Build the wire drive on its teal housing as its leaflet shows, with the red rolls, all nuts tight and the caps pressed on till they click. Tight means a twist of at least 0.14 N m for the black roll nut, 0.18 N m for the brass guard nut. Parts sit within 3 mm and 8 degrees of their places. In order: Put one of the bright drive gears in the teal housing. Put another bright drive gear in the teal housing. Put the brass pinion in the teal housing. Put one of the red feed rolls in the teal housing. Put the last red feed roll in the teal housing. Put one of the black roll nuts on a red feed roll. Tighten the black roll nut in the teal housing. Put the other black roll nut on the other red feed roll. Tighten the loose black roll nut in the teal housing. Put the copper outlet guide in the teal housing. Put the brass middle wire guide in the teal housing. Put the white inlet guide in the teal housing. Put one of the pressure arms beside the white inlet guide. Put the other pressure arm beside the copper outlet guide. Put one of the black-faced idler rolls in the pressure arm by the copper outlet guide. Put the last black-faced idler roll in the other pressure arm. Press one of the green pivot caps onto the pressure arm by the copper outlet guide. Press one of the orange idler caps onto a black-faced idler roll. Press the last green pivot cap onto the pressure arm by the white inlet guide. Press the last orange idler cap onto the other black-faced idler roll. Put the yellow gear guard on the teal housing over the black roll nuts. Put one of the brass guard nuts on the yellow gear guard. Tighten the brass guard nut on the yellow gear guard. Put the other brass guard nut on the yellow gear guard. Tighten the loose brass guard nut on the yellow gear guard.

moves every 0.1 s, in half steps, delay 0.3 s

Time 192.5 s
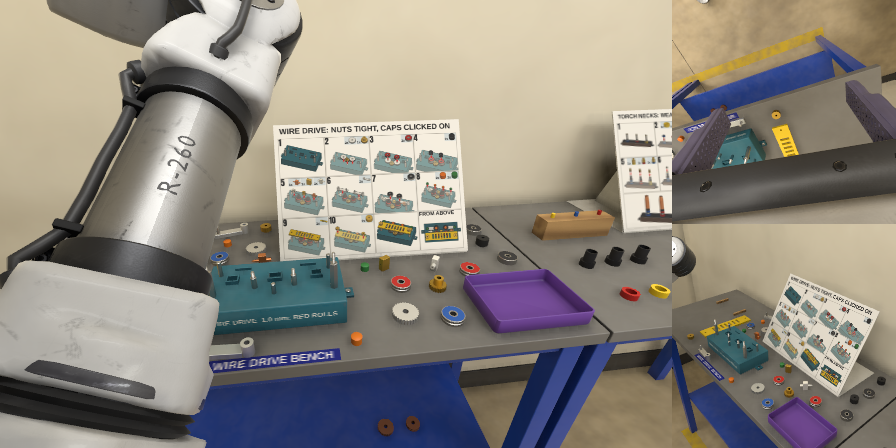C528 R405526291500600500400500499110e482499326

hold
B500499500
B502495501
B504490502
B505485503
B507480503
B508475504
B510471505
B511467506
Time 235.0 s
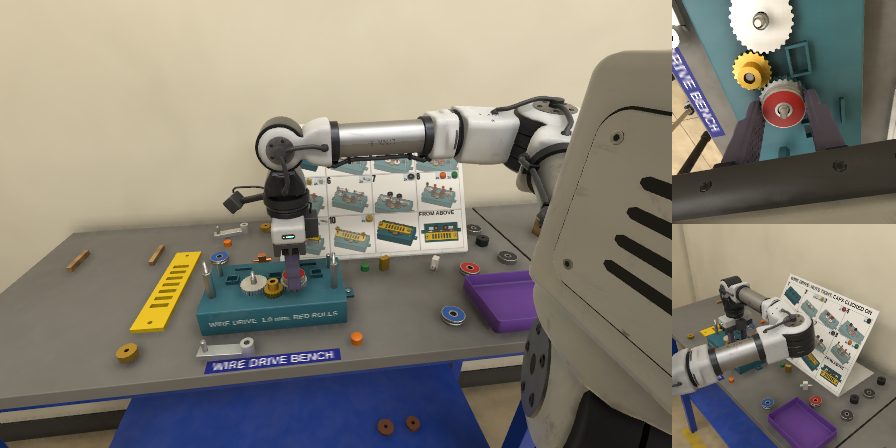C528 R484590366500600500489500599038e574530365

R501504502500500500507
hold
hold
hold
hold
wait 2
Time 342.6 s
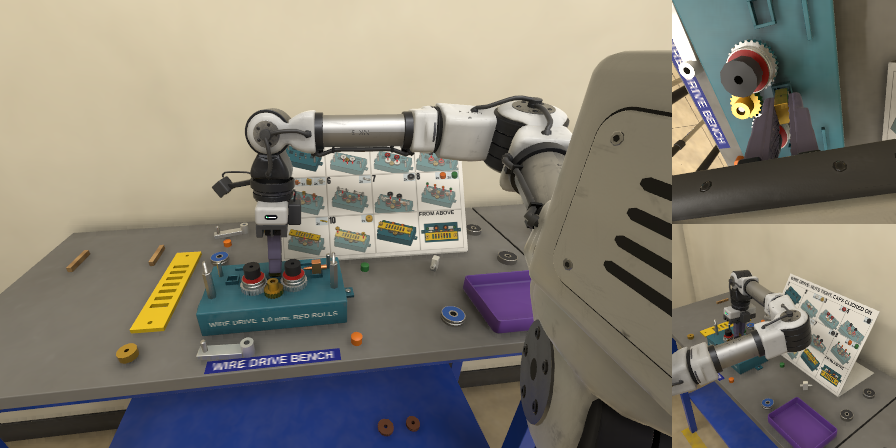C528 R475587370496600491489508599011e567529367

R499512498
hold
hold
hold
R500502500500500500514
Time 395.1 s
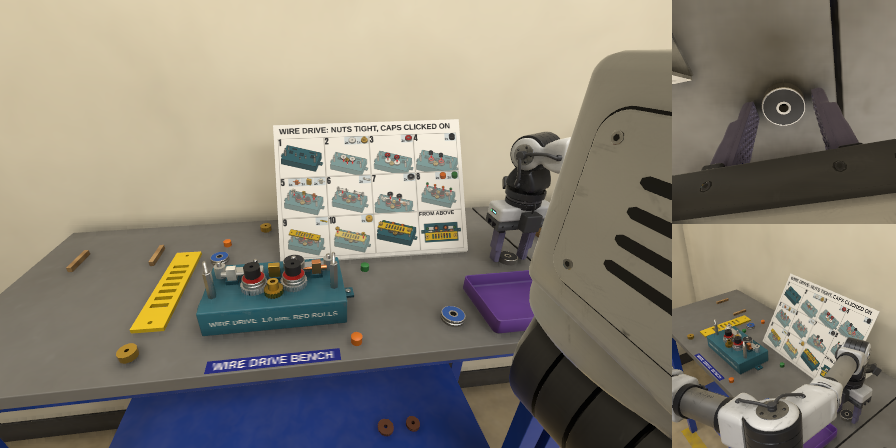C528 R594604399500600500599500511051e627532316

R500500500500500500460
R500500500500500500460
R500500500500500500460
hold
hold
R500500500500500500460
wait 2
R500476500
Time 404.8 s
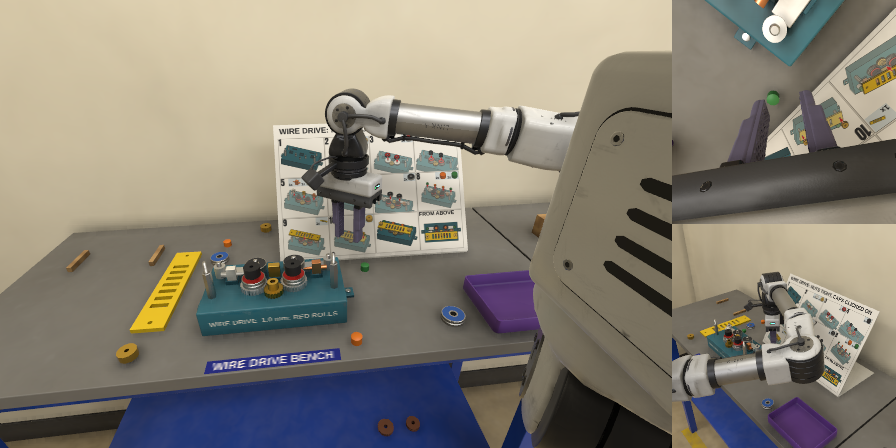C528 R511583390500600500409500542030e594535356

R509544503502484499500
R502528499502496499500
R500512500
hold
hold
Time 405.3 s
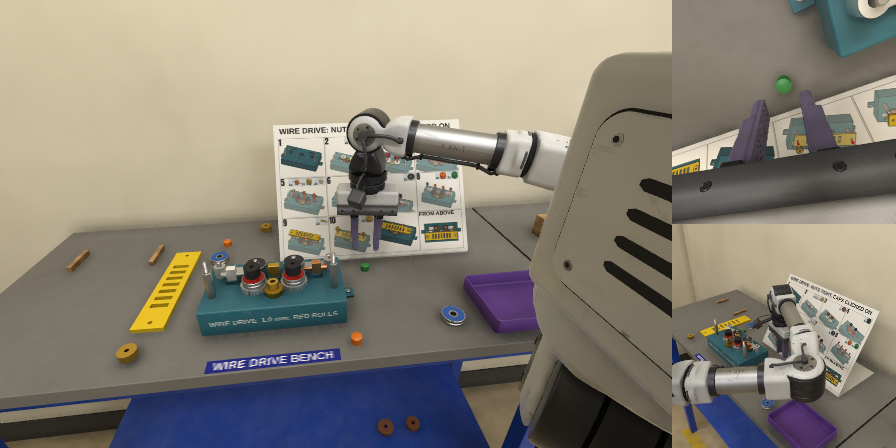C528 R517593393500600500400500507030e598542354

R500512500
R498526501
R498536501
R500538500
R502536499
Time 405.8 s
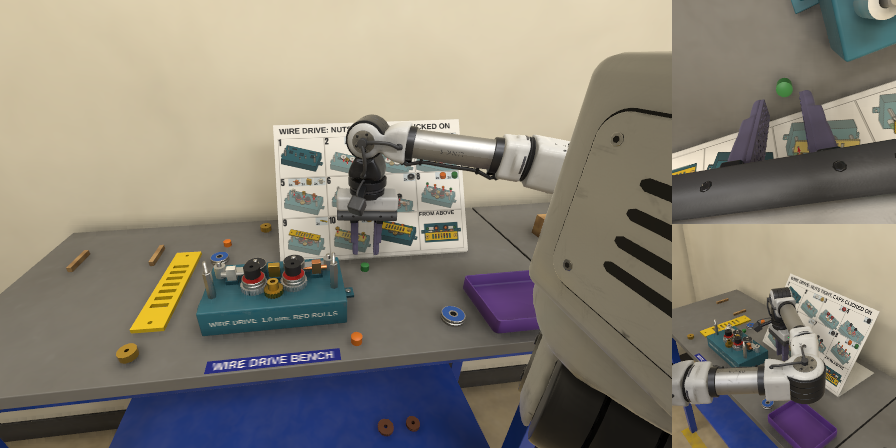C528 R517595393500600500400500506030e598543354

R500530500
R500516500
R501506502
hold
R500500500
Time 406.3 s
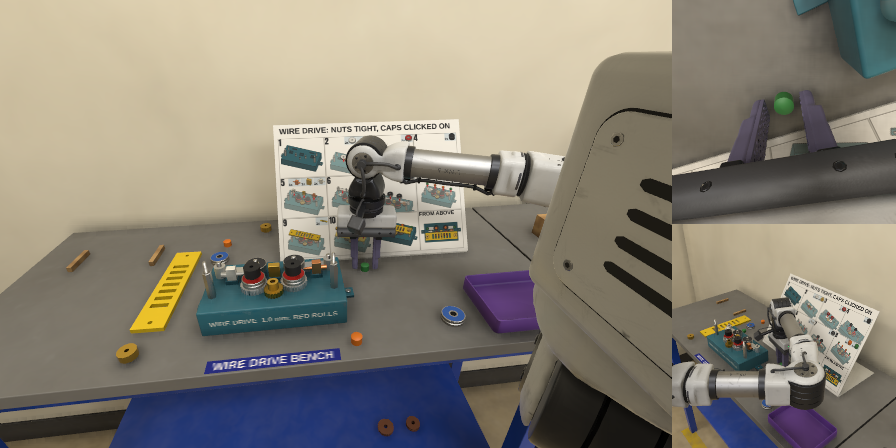C528 R517604393500600500400500506030e598547354

R500500500500500500470
hold
hold
hold
hold
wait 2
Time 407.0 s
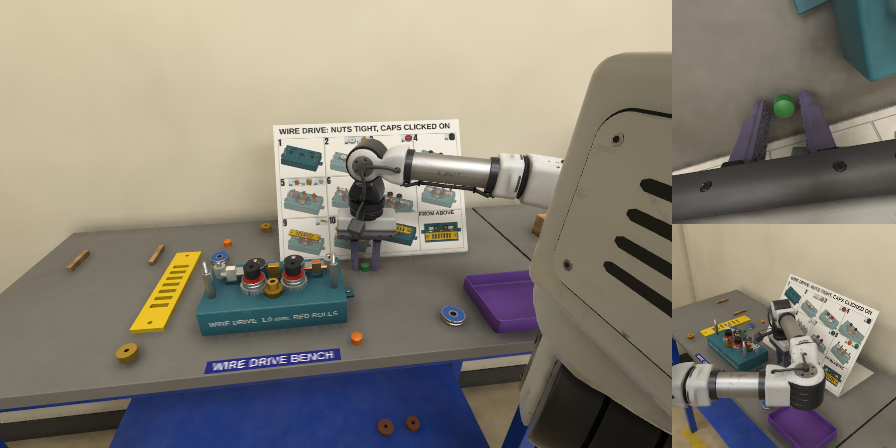C528 R517604393500600500400500506017e598547354

hold
R500476500
R500450500
R499432498
R497432499
R500456500
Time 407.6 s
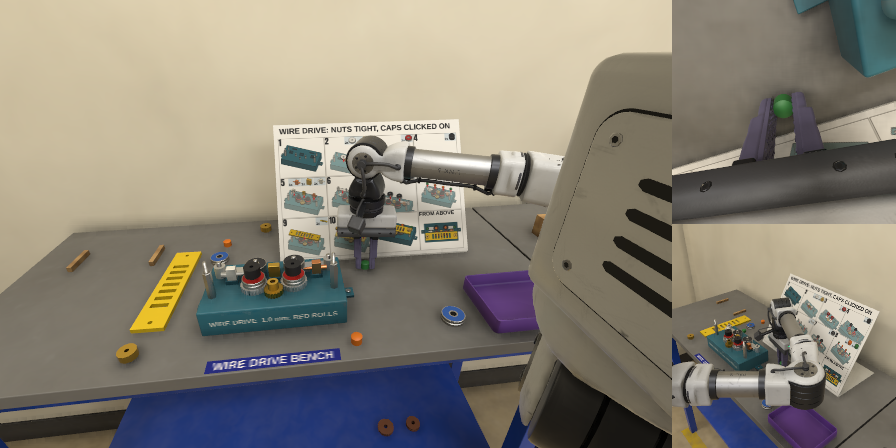C528 R517600393500600500400500506017e598545354

R500484500
R500498500
hold
R499498498
R489494491
R474486479
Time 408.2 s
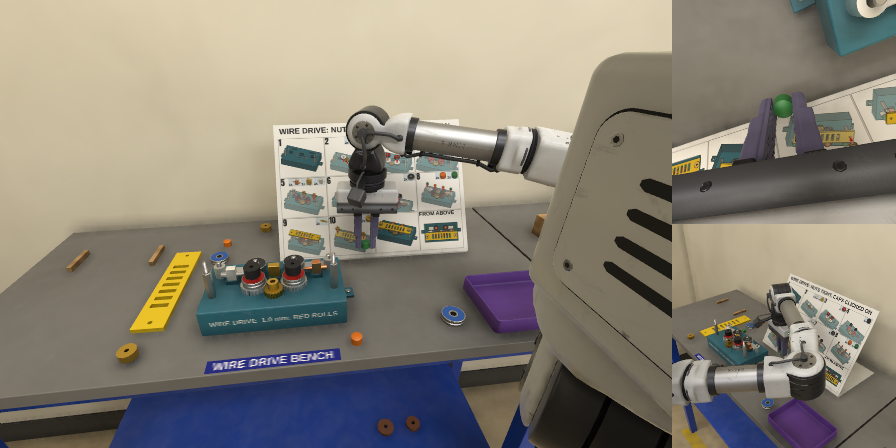C528 R517590393500600500400500506017e598540354

R457476464
R445468455
R440464451
R440466451
R451474460
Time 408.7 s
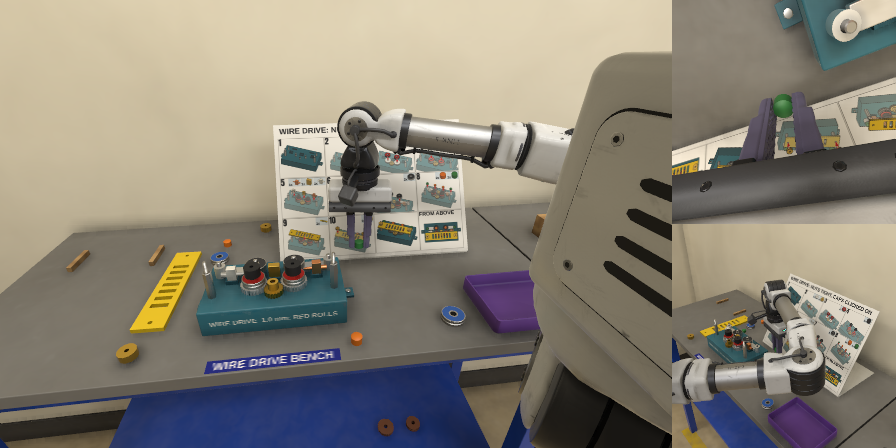C528 R511587388500600500400500506017e593537357

R467480472498500501500
R483490485e486502507
hold
hold
hold
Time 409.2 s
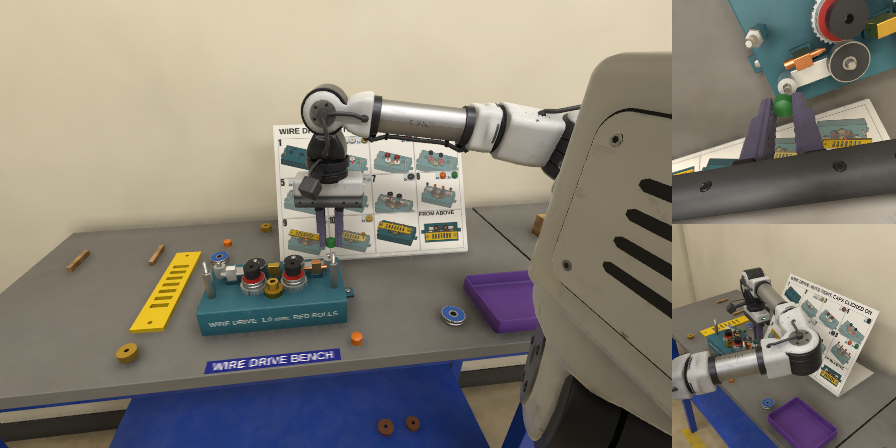C528 R499579378500600500400500506017e586533361

R501512502
R501524504
R501524504
R501518502
R500514500
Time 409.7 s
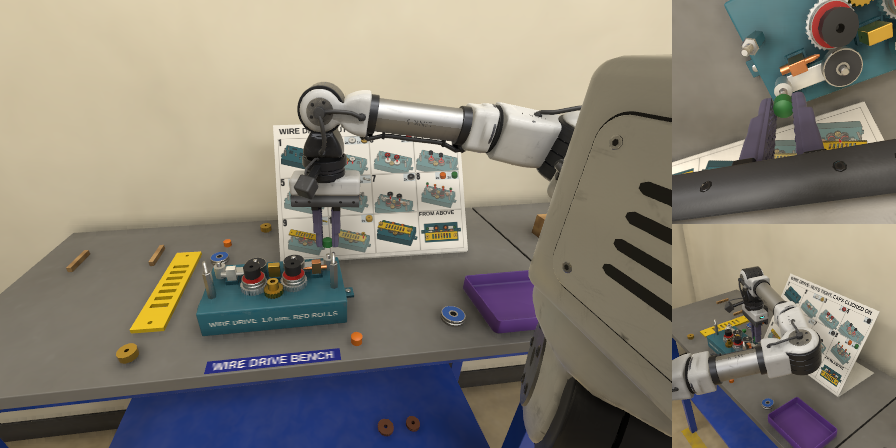C528 R498581378500600500400500506017e586535361

R500514500
R500516500
R500516500
R500516500
R500518500
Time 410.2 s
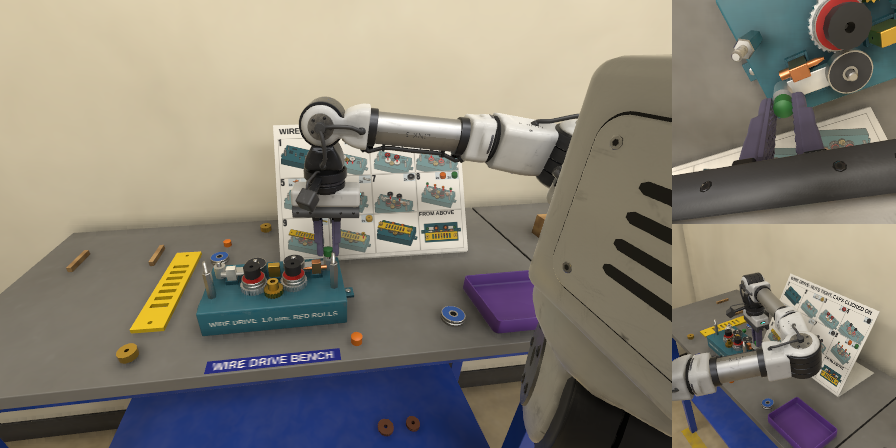C528 R498585378500600500400500506017e586537361

hold
hold
R500508500
R500500500
hold
R500498500
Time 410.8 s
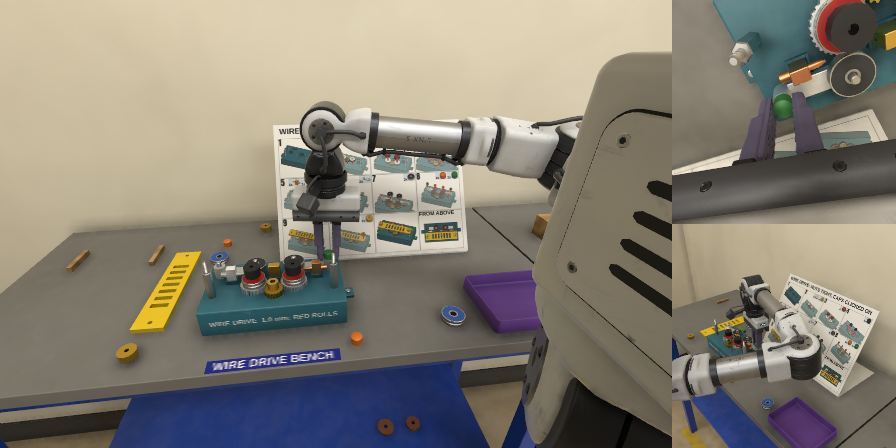C528 R498586378500600500400500506017e586537361

hold
hold
R500500500
R500502500
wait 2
R500502500500500500515
R500502500500500500507
hold
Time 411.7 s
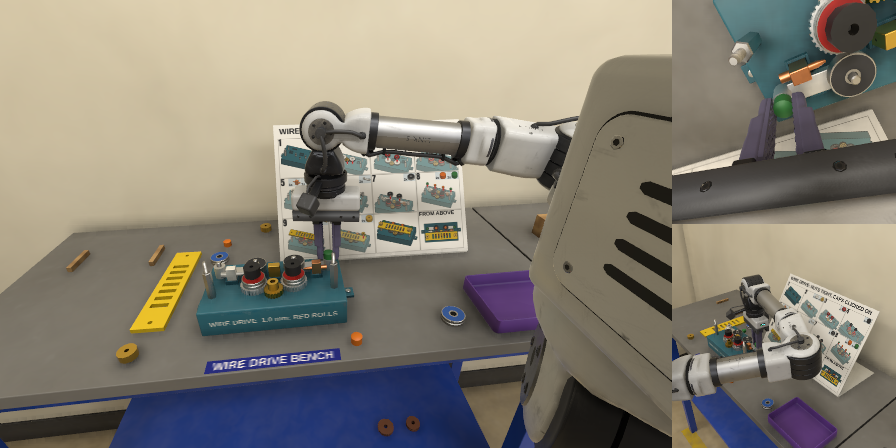C528 R498586378500600500400500506017e586537361

hold
hold
R500500500
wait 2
R500478500
R501454494500502500506
R508434476500512500500
R515430454500522500500
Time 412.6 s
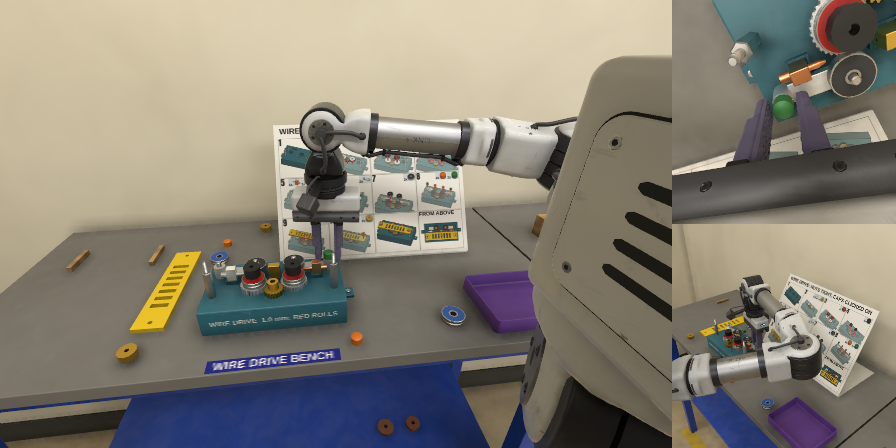C528 R498586378500600500400500506024e586536361

R523450434500530500500
R527478419500536500500
R530494412499540498500
R530500412497540499500
R529520418498538501500
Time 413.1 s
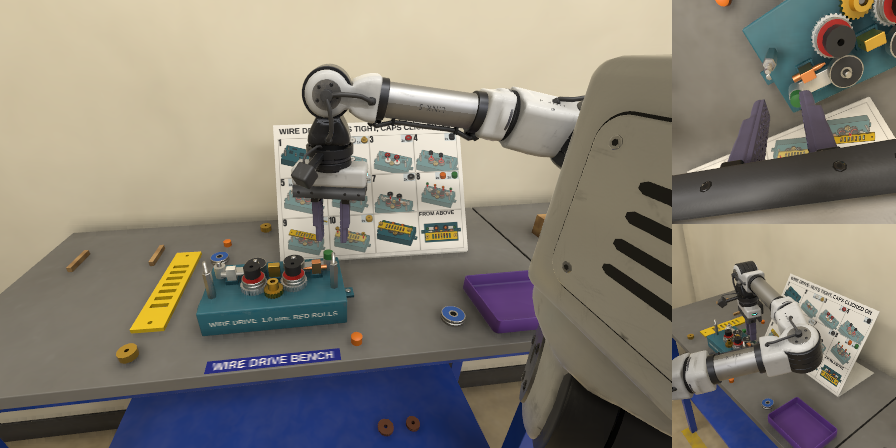C528 R502572368500600501403500523030e591528357

R526546424500534500500
R519576449500524500500
R509592474497512499500
R503584491
R501562497
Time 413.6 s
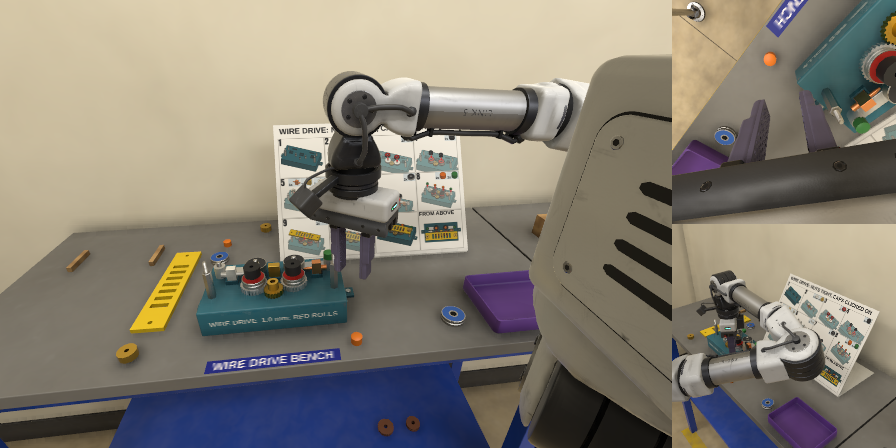C528 R509578347500600501415500553030e599526351

R500532500
R500510500
hold
hold
R500514500
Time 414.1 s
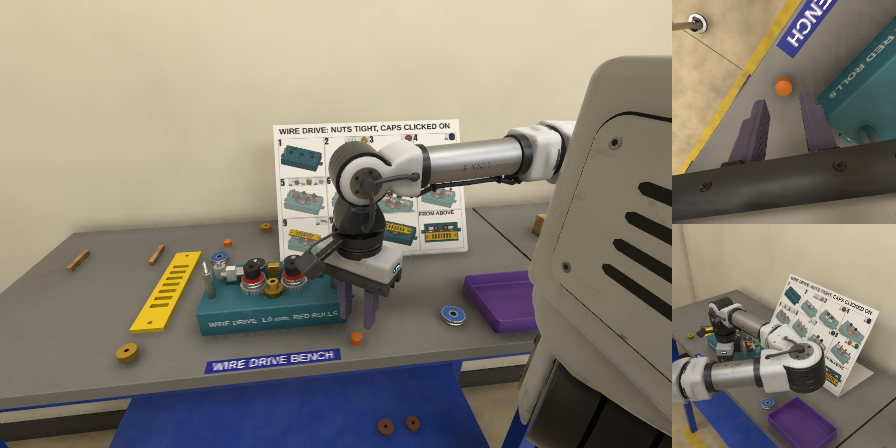C528 R509594345500600499417501555030e599533352

R500528500
R499536498
R499536498
R500534500
R501530502
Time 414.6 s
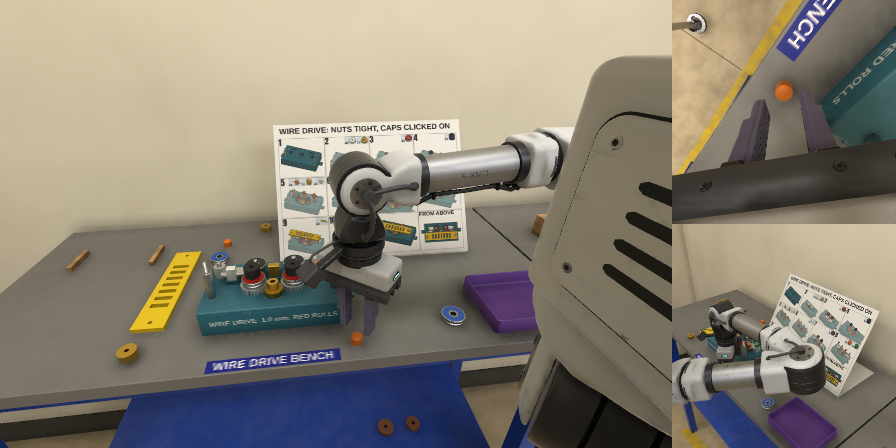C528 R509598345500600500417500555030e599535353

R500518500
hold
hold
hold
R501500502501500502470
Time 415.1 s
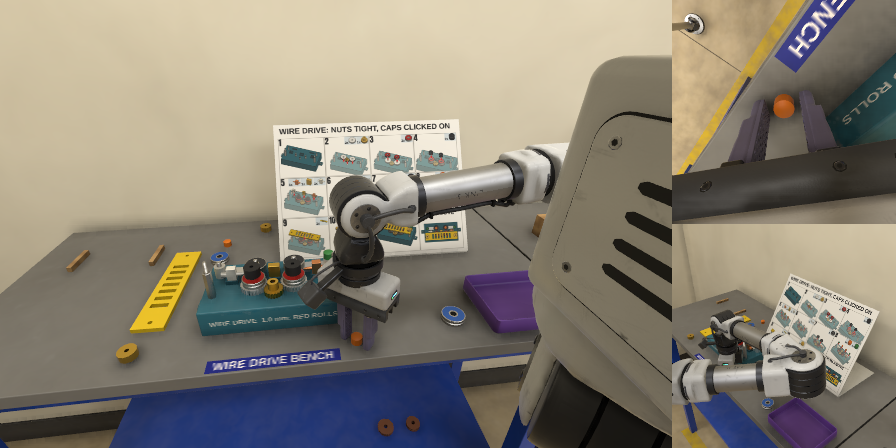C528 R509604345500600499417501555030e599537353

hold
R500500500
hold
hold
hold
hold
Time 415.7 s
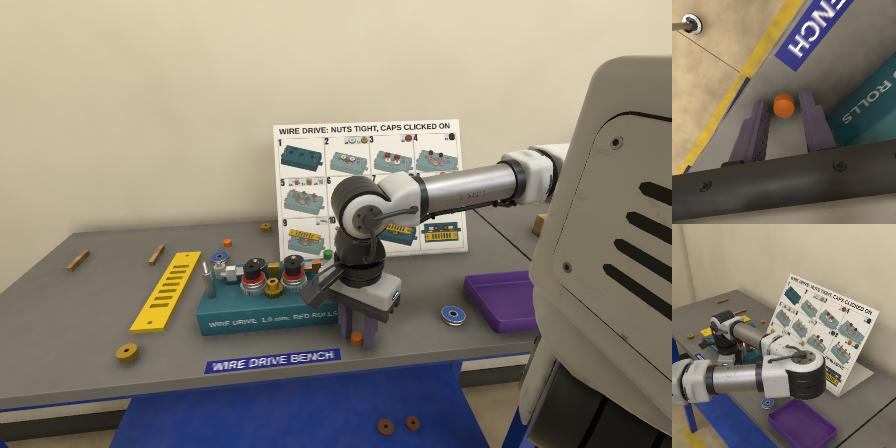C528 R509604345499600500417500555017e599538353

hold
R500476500
R498450501e501482497
R498432501
R500434500
R500456500
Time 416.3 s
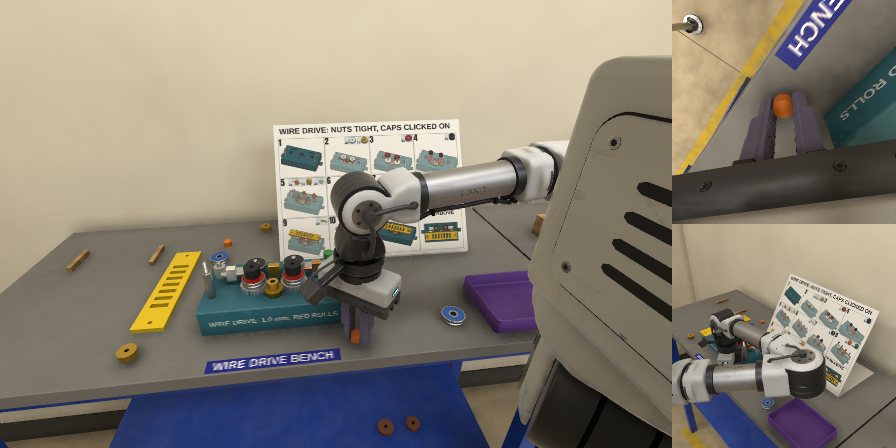C528 R509599345499600500417499555017e599536353

hold
hold
hold
hold
R498478501
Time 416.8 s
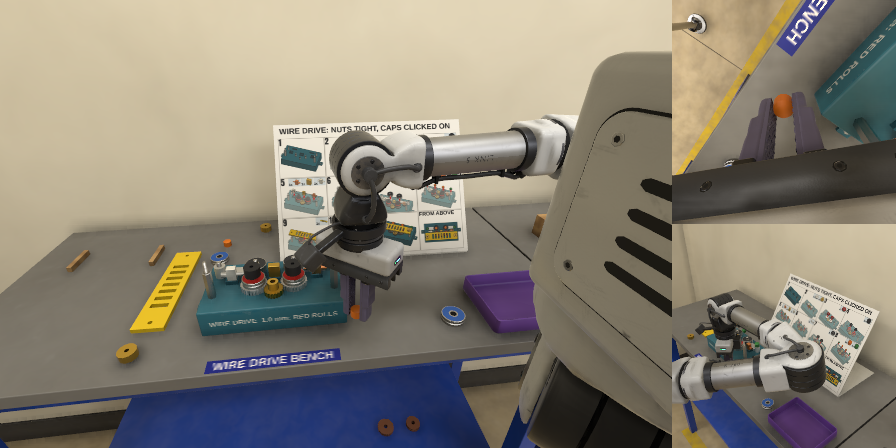C528 R509590345500600500417500555017e599531352

R496454505
R480432521
R462426540
R443440562
R433460579
R426476586
